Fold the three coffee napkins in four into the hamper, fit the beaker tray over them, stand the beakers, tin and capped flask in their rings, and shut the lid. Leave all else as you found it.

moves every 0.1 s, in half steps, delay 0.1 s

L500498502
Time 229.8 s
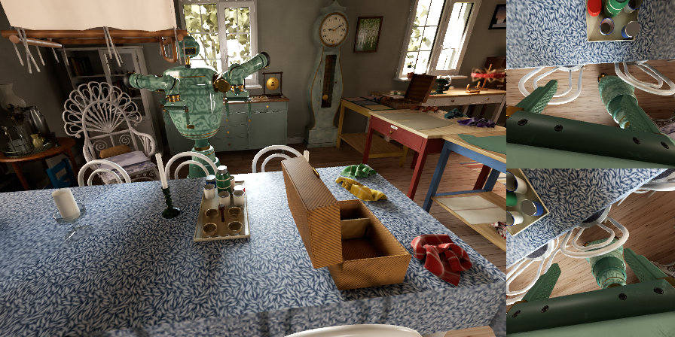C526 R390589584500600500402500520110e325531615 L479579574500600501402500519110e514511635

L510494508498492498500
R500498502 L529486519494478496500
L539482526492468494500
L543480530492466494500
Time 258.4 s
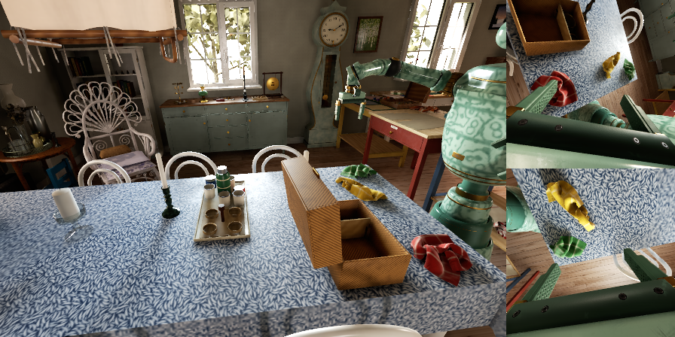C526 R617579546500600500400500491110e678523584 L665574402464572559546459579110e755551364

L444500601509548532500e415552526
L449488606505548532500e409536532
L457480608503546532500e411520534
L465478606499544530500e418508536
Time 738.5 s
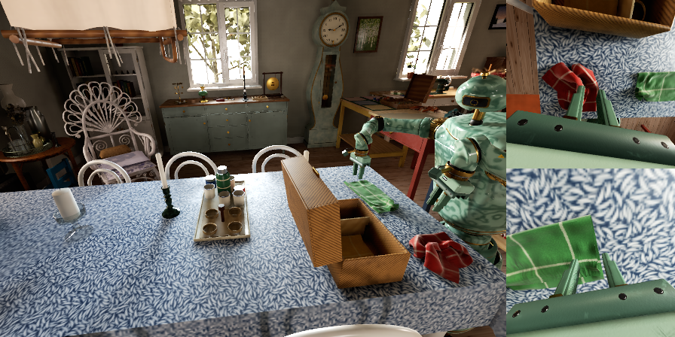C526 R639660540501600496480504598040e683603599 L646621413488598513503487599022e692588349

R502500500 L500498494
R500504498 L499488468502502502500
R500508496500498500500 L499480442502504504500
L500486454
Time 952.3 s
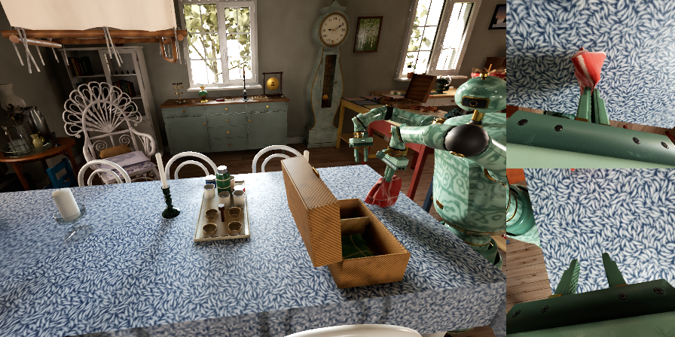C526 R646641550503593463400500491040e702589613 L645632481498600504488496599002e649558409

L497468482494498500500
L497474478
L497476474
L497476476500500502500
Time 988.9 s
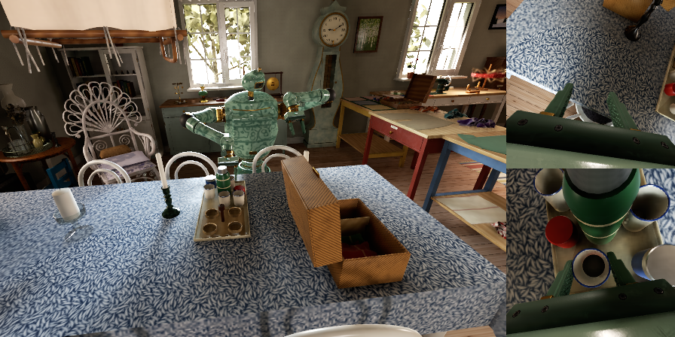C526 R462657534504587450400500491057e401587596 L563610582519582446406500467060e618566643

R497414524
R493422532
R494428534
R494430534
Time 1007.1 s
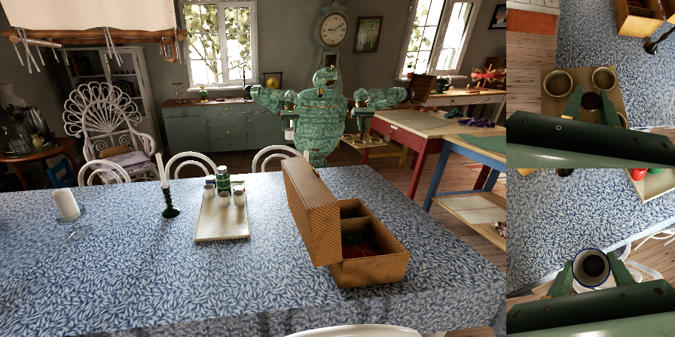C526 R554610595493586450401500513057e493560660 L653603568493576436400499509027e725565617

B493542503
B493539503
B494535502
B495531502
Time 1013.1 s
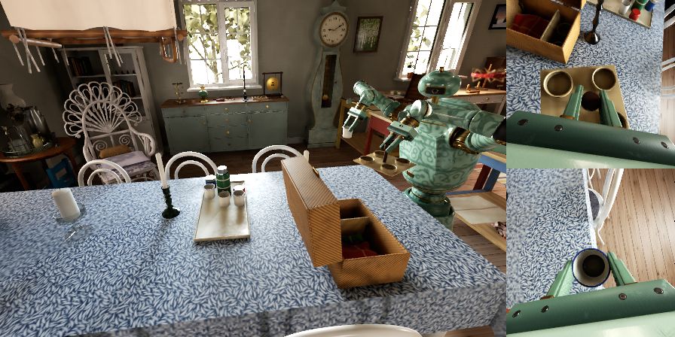C526 R637610595451587491483500598056e682560673 L642603492437577487479499598027e711565439

B511568499
B512570499
B512571499
B512573499
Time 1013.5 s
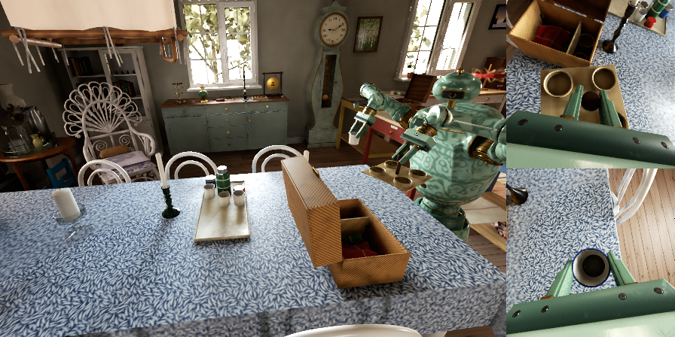C526 R636610565451586491483500599056e681560644 L640603463437577487479499598027e710565410

B512574498
B512573498
B512573499
B512572499
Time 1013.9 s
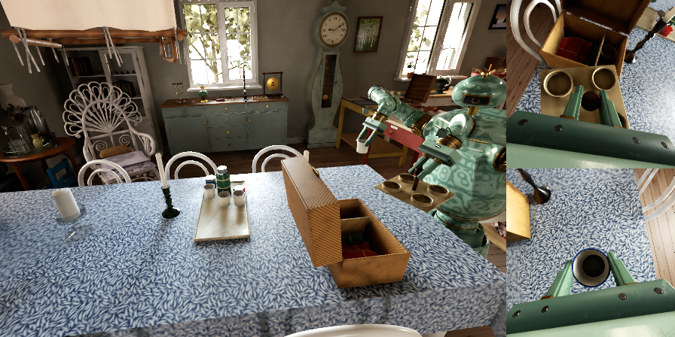C526 R635610534451587492483500599056e680560612 L639603431437577487480499598027e708565378

B512571499
B512569499
B511566499
B511563499
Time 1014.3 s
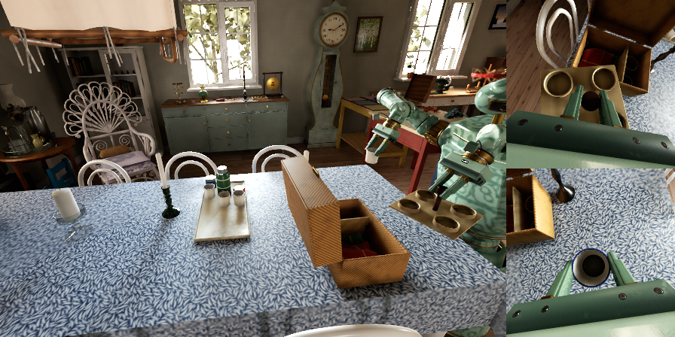C526 R633610503450587492484500599056e679560581 L637603401437577488480499598027e706565348

B510560499
B509556499
B509552499
B508547499
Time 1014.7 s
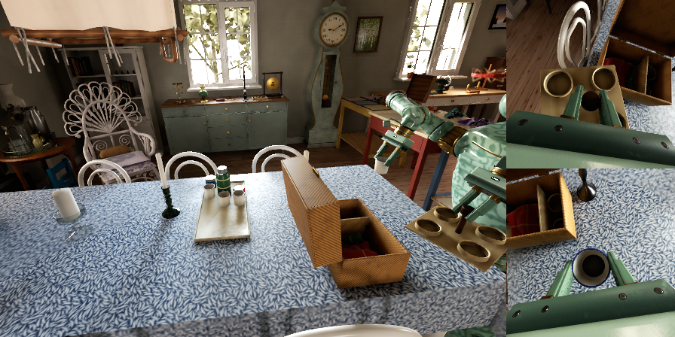C526 R632610478450587492484500599056e678560555 L635603376437577488480499598027e704565321

B507542499
B506537499
B505532499
B504526500
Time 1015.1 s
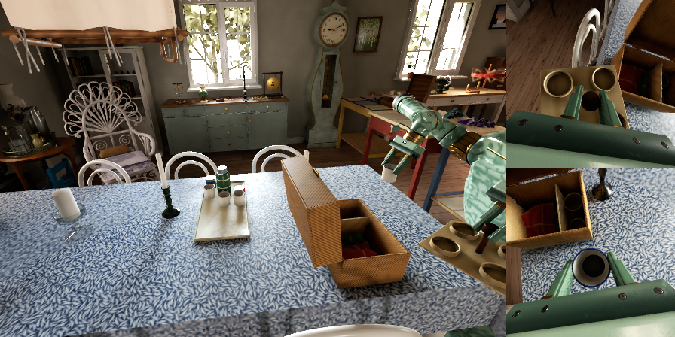C526 R631610459450587492484500599056e677560534 L634603357437577488480499598027e702565299

B504520500
B503514500
B501508500
hold
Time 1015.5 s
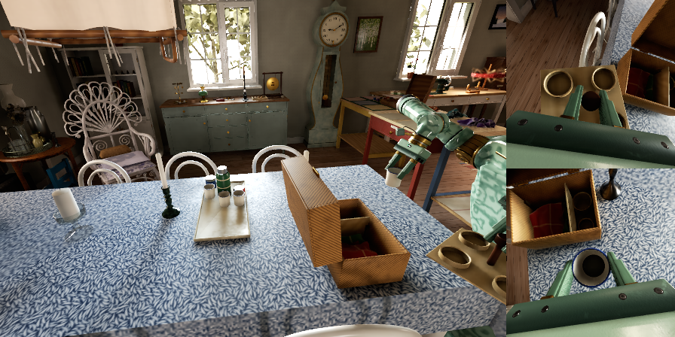C526 R630610453451587492484500599056e676560528 L633603351437577488480499598027e702565294

hold
hold
hold
hold
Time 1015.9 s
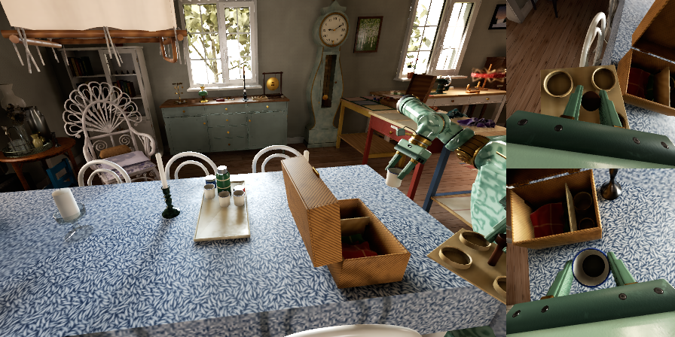C526 R631610453450587492484500599056e676560527 L633603350437577488480499598027e702565293

hold
L481502527500506500500
L460506554500510500500
L451506566500512500500
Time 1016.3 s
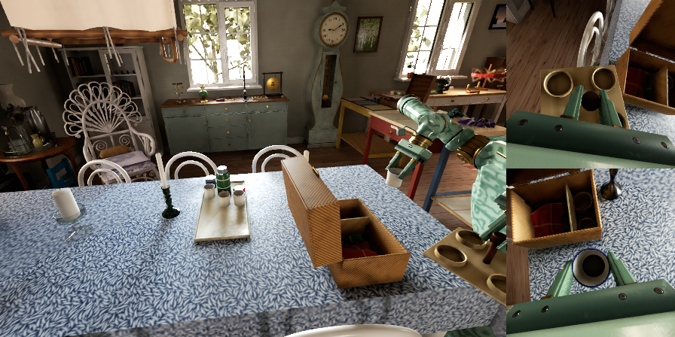C526 R631609453450586492484500599056e676560527 L631604354437577490483499599027e700565294

L451504566500514502500
L453506566500514502500
L453506566500514500500
L451506566500514500500
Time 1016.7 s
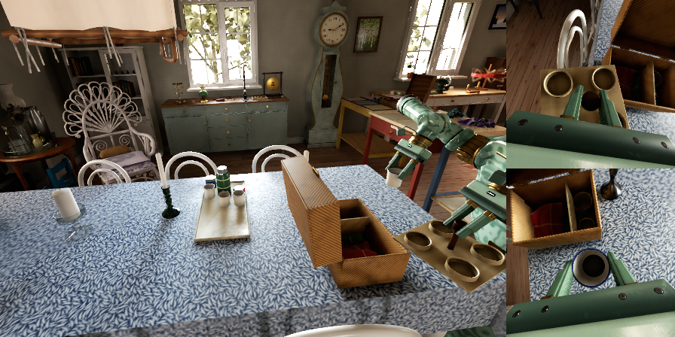C526 R631610453450586492484500599056e676560527 L619606370436577496493500600027e685564307

L451506566500514502500
L453506564500514502500
L453504566500514502500
L453504566500514502500
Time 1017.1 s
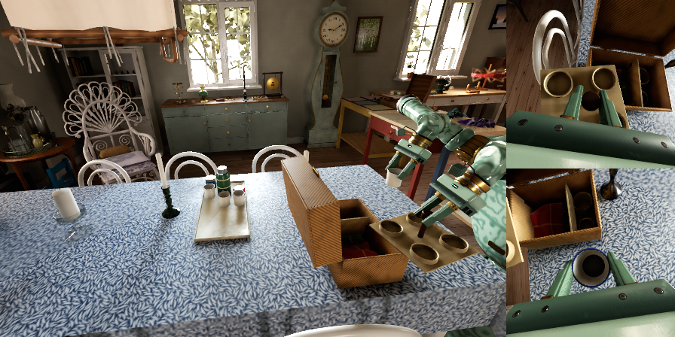C526 R631610453450586492484500599056e676560527 L608608384436577502504500600027e675566318

L453506562500514500500
L454508552500512500500
L458510540500510502500
L459512534502508502500
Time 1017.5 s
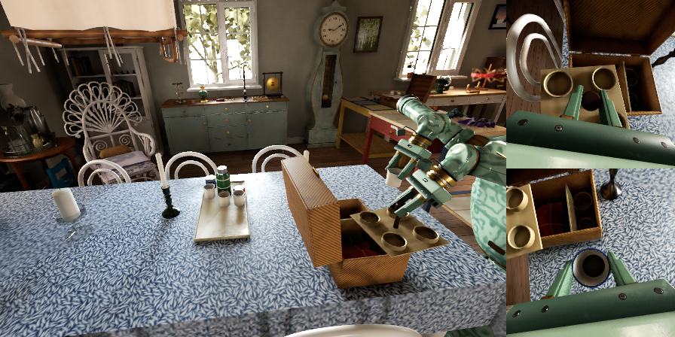C526 R631610453450587492484500599056e676560527 L599610395436577507511501599027e669569326

L459512532502508502500
L459510532500508500500
L457510532500508500500
L457512532500508502500
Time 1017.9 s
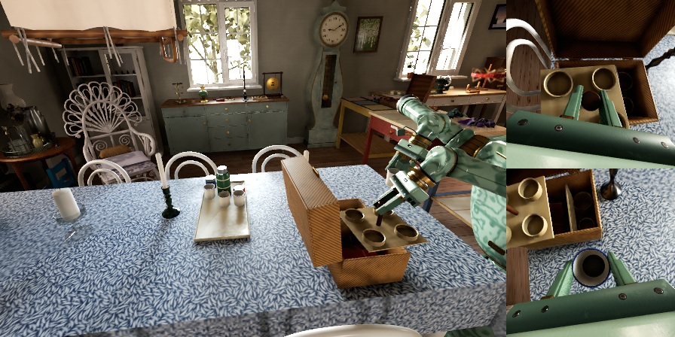C526 R631610453450587492484500599056e676560527 L590613402437577511517500598027e665574333

L461512530500508502500
L473516519
L484518509
L492522502
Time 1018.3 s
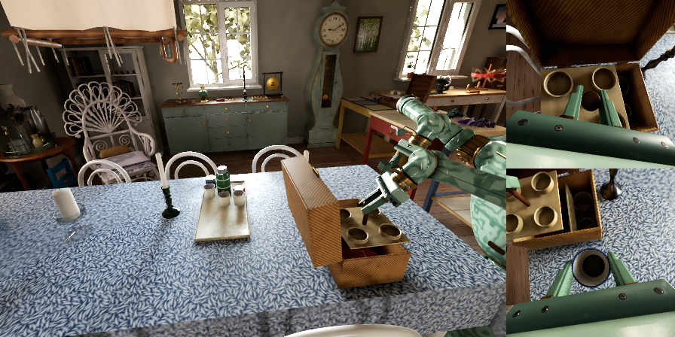C526 R631610453450587492484500599056e676560527 L583617407437577513521501598027e661578341

L494520502
L496512502
L500502502500502500500
L502498500
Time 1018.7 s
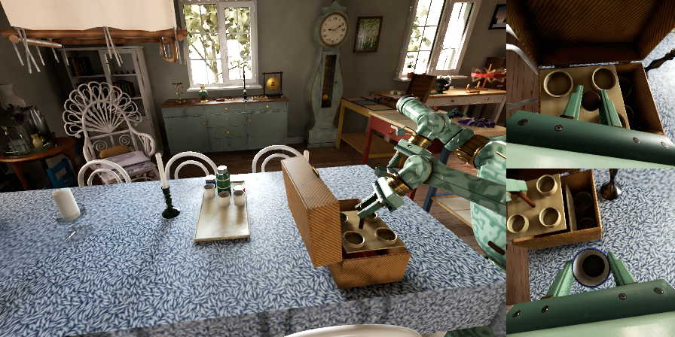C526 R631610453450587492484500599056e676560527 L581621407437576514522501598027e660581342

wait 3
L502496500
hold
L502496500
hold
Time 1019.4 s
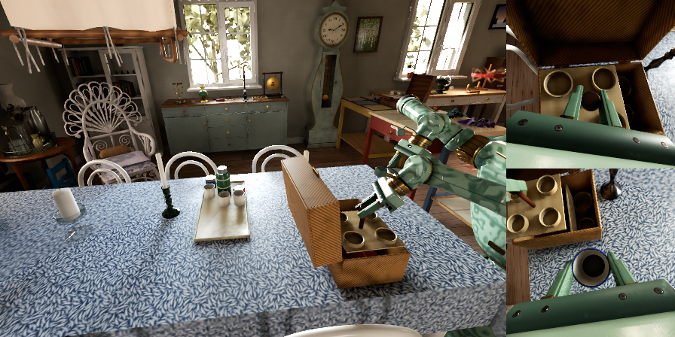C526 R631610453450587492484500599056e676560527 L581620407437576514522500597027e660581342

hold
L502500500
L502504500
L502508500
L502510500
L502510500
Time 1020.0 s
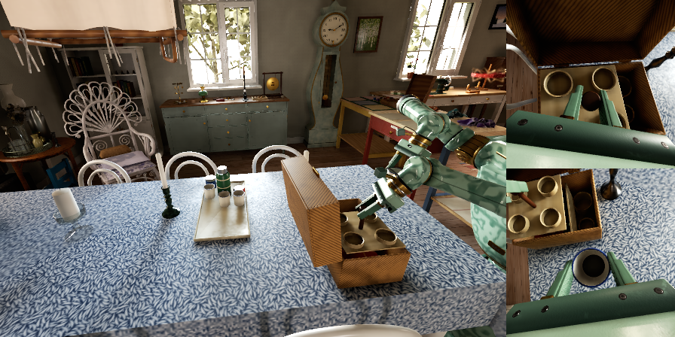C526 R631610453450587492484500599056e676560527 L581622407437576514522500598027e660582342

L502508500
L502508498
L502510498
L502510500
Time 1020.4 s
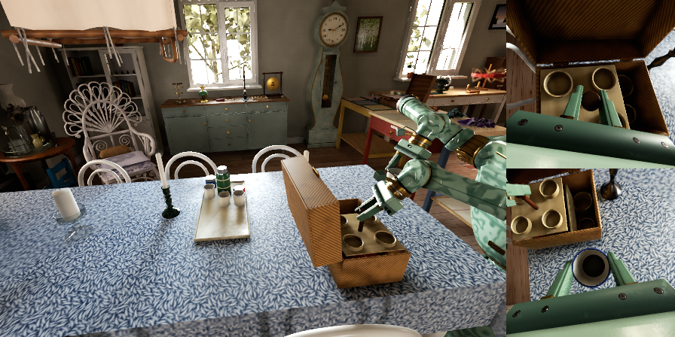C526 R631610453450587492484500599056e676560527 L581624407437576514522500597027e660583342

L500508500
L500508500
L502508500
L502510500
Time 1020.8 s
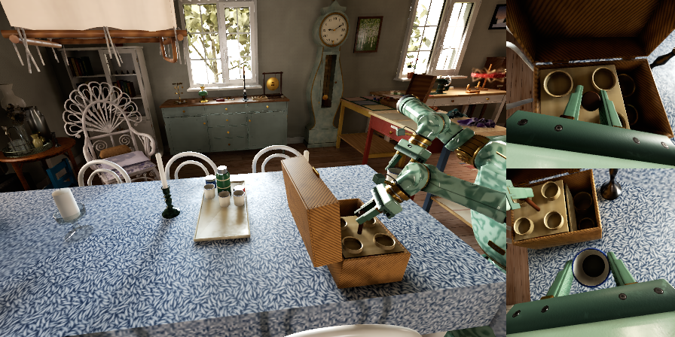C526 R631610453450587492484500599056e676560527 L581627407437576514522500597027e660585342

L502510500e502496498
L502508500e502496498
L502506500
L502508498
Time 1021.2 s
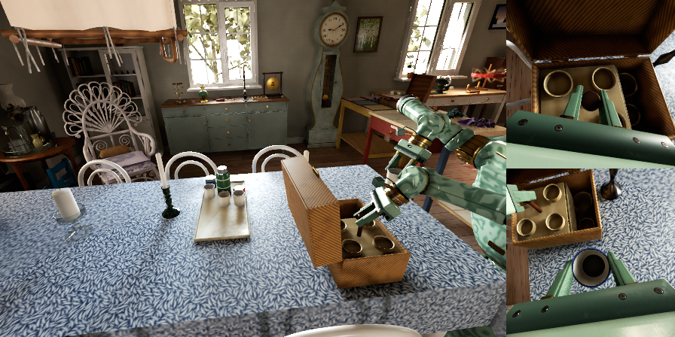C526 R631610453450587492484500599056e676560527 L581629407437576514522500597027e660585342

L502510498
L502510500
L502508500
L502508500
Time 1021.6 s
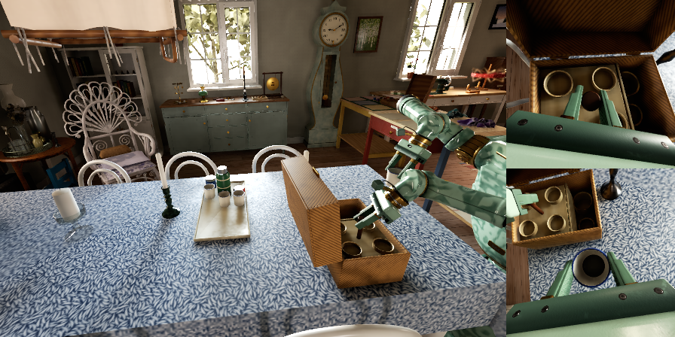C526 R631610453450587492484500599056e676560527 L581632407437576514522500597027e660586341

L502508500502498500500
L500508500
L500508500
L502508500
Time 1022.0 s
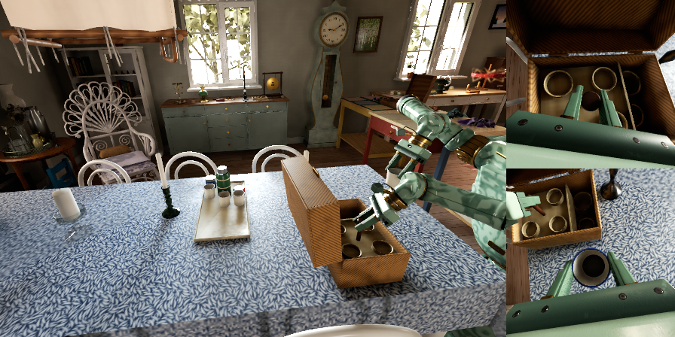C526 R631610453450587492484500599056e676560527 L581634407437576514521499598027e660587341

L502508500
L502506500
L502504500
L502504500
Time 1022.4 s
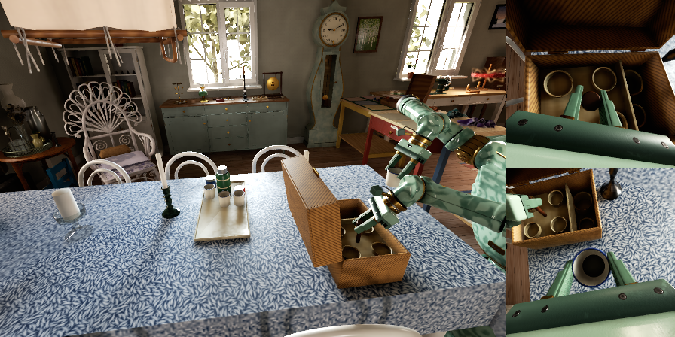C526 R631610453450587492484500599056e676560527 L581636407437576514521499598027e659589341

L502504500
L502504500
L502504500
L502504500
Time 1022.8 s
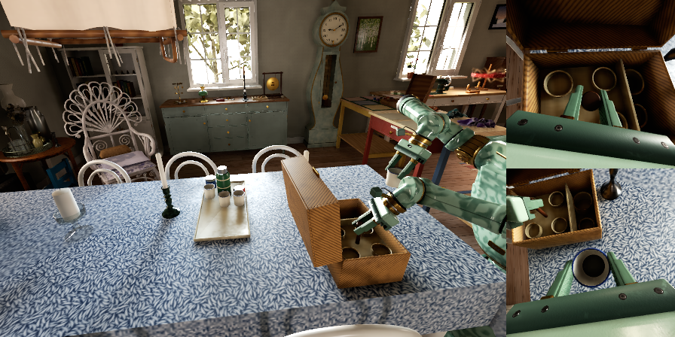C526 R631610453450587492484500599056e676560527 L581637407437576514521499598027e659589341

L502504500
L502506500
L502506500
L502498500500500500500
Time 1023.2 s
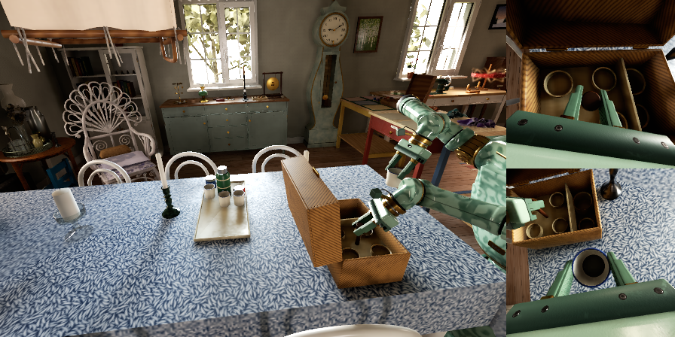C526 R631610453450586492484500599056e676560527 L581638407437576514522500598027e659590342

hold
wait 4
L502500498
L502502498
L500504498
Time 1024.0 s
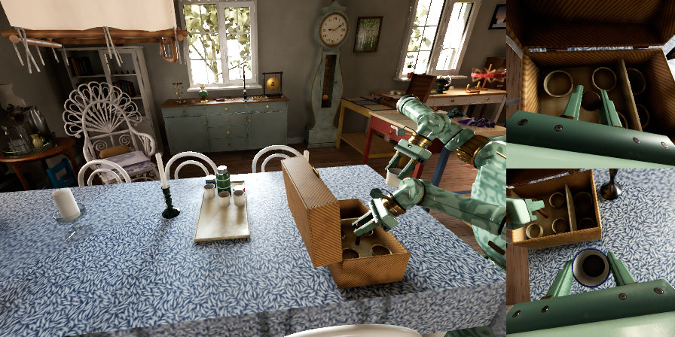C526 R631610453450586492484500599056e676560527 L581638407437576514522500598027e659590341

hold
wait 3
L500498500
hold
hold
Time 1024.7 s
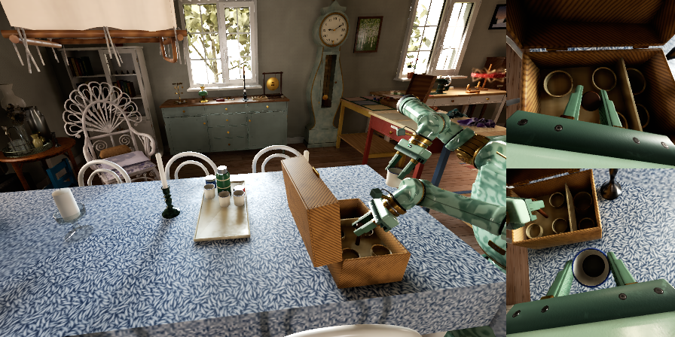C526 R631610453450587492484500599056e676560527 L581638407437576514522500598027e659590341

hold
L502500500500500500523
hold
hold
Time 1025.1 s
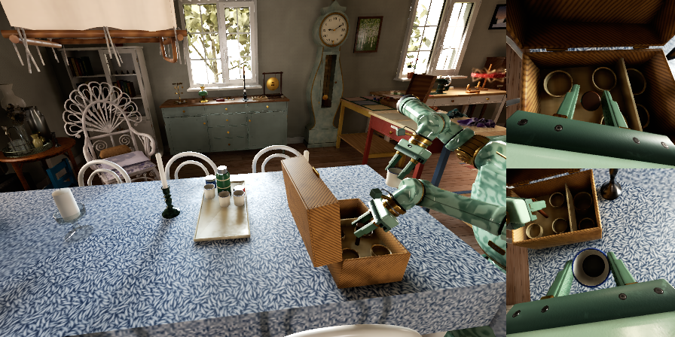C526 R631610453450586492484500599056e676560527 L581639407437576514522500598050e659590341

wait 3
L502498500500500500510
L510486498
L520468497
L526456497
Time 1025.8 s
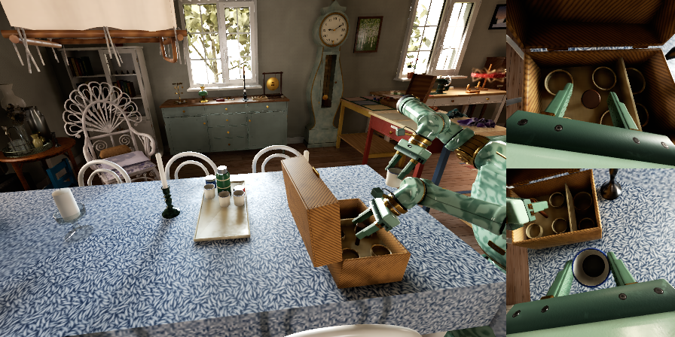C526 R631610453450587492484500599056e676560527 L583636407437576514521500598060e660588340

L528454497
L520468497
hold
L502496500
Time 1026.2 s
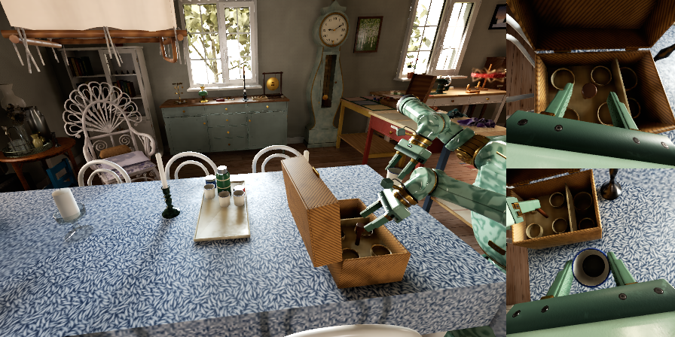C526 R631610453450586492484500599056e676560527 L587629406437576514522500598060e661584337

hold
L502498500500500500520
R494498492 L521490485500504498500
R483500485500498500500 L547476468500510496500
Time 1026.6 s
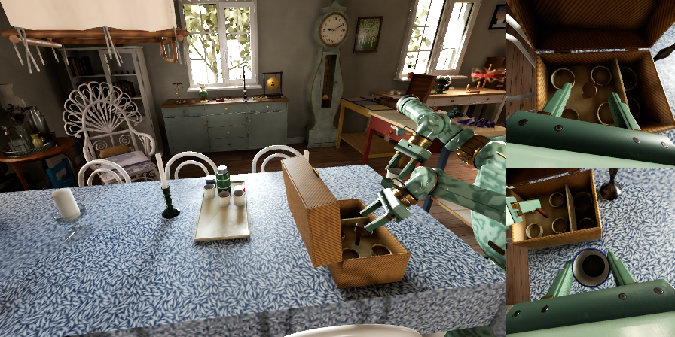C526 R630610453450587492484500599056e676560526 L589629405438577514523500597080e662584335

R479502477500496500500 L562464455498514496500
R479502477 L566464453498514496500
R477502479500498502500 L566464453498514496500
R477502479500496502500 L566466453498514494500
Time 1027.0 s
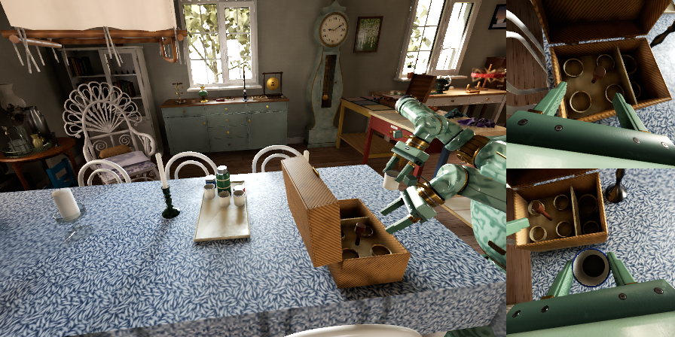C526 R626610448451587491483500598056e673560523 L600622396440578519531500595080e666580324

R479502477 L566466453498514494500
R477502477500496500500 L568466453498512494500e547478442
R477502479 L568464453498512494500e552478444
R477502479 L566464453498514494500e552484448
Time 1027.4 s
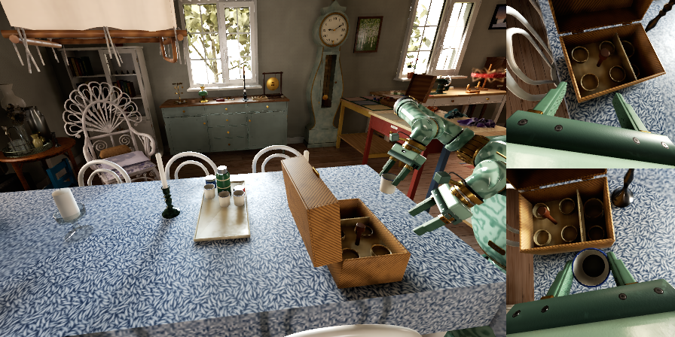C526 R620611444451587490480500598056e669560519 L614615386445580524540500592080e676576310

R463504472500496502500 L562474451498514494500
R440508463500494502500 L554488448498514492500
R428512459500494500500 L550496444496514492500
R424514459498494500500 L549498442496514494500
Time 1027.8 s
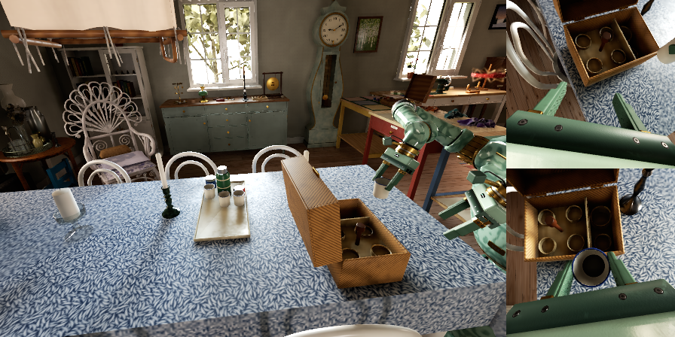C526 R608613436452587489477499597056e661563509 L627610374452583528550500586080e690576296

R424512459498494502500 L550496444496514494500
R424512457500494502500 L550496444496514494500
R424512457500494502500 L547498442496514494500
R426512457498494502500 L547498442496514494500
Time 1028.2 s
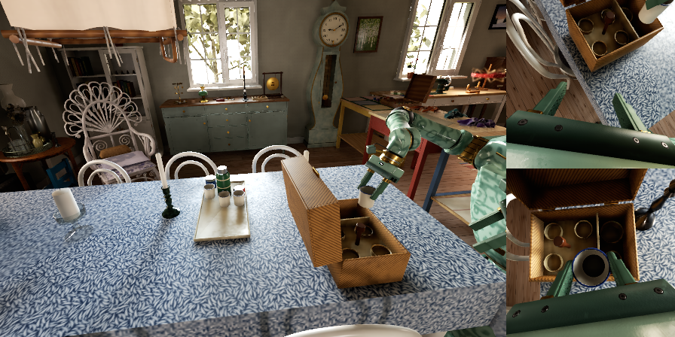C526 R593616428452587487473499596056e655567501 L636610363457585530558500582080e699578289

R434514465 L534496460498512496500
R447516476500498502500 L517498483
R453518482
R455518482
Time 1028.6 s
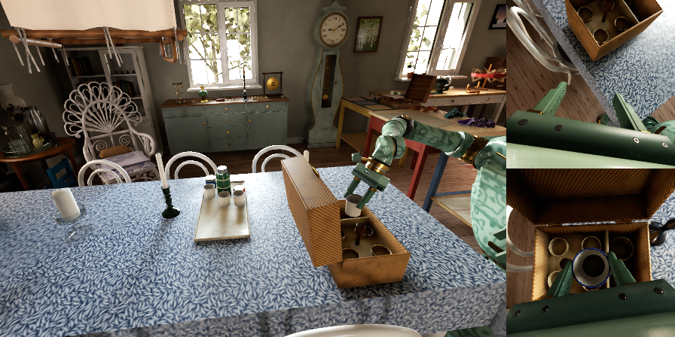C526 R579620421453587486470500596056e649575486 L642610356461586532563500578080e708582284

R455518480e492520454
R455518480e492522448
R467520485e494522462
R484526493e497518486
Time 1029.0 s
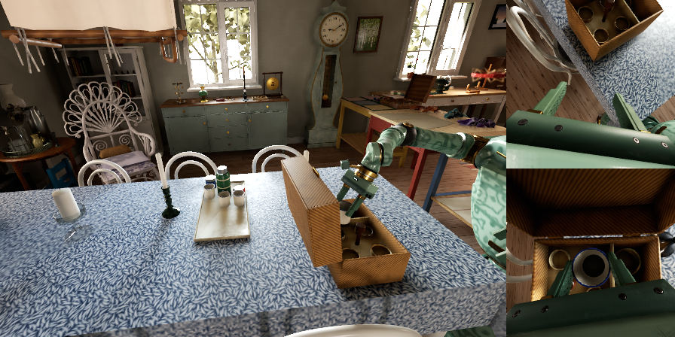C526 R570624418453587486470500596056e647578478 L642610356461586532563500578080e708581285

R494526498
R498526500
R498528498
R498528498
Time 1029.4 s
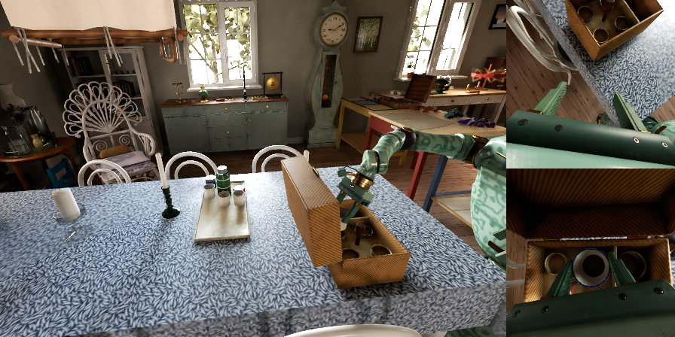C526 R568630417452587486470499596056e646582476 L642610356461586532563500578080e708581285

R498518500
R500506500
hold
hold
R502498500
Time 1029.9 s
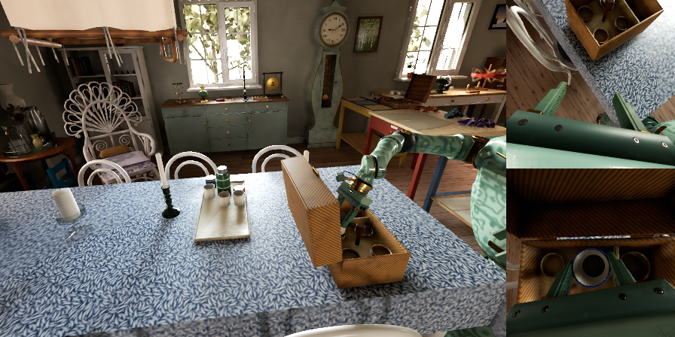C526 R568634417452587486470499596056e646585475 L642610356461586532563500578080e708581285

R502500502
R500502504
R498504504
R498504504
R500504502
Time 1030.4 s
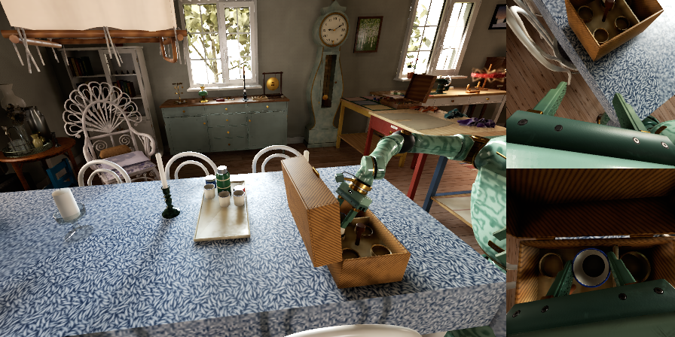C526 R567635417452587486471500596056e646585476 L642610356461586532563500578080e708581285

R500504502
R500504502
R502504500
R502504500
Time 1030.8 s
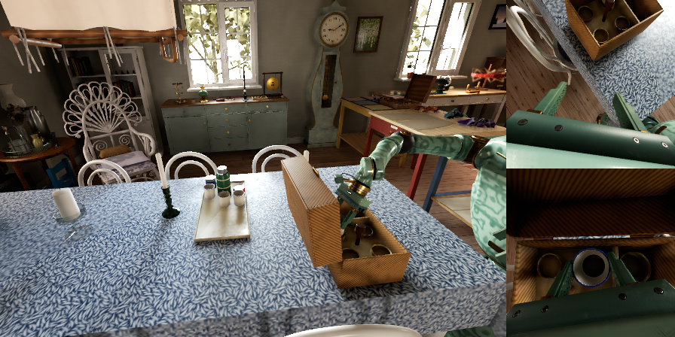C526 R567636418452587486470500596056e646586476 L642610356461586532563500578080e708581285

R502504500
R502506500
R502506500
R500504502
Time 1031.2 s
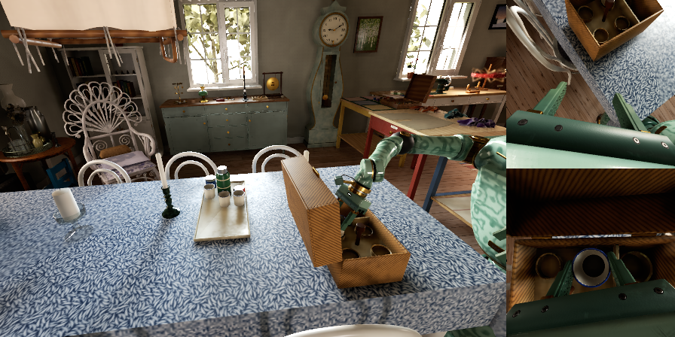C526 R567638417452587486470499596056e646586476 L642610356461586532563500578080e708581285

R500504502
R502504500
R502504500
R502504500
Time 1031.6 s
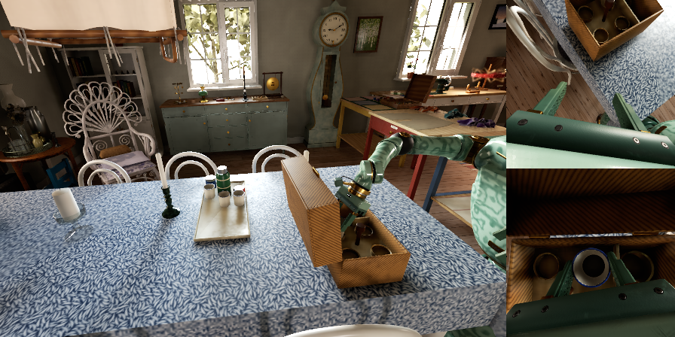C526 R567639417452587486470499596056e645587476 L642610356461586532563500578080e708581285

R500504500
R500504500
R502504500
R502504502
